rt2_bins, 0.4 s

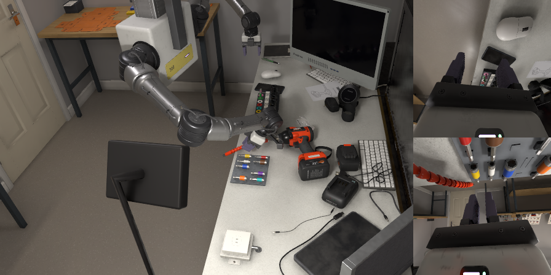R 449 -127 85, -55 -14 -83, 33 -94 -6, 16. L 200 489 170, 0 0 -100, 95 32 0, 64. Base. Camera 993 -1182 1091, -45 64 -62, 86 49 -12

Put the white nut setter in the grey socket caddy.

0 133 115 110 111 147 117 213 128 128 128 128 128 128 82 128 128 128
